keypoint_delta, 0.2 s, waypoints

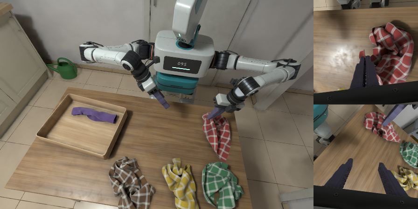R 70 610 474, 56 82 -10, 26 -29 -92, 70. L 324 688 441, -25 97 5, 97 25 4, 3. Base. Camera 800, 5 80 59, 100 -6 0

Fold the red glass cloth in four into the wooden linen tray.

R490501499509495508508493496 L500480500496498500505501500 B500500500
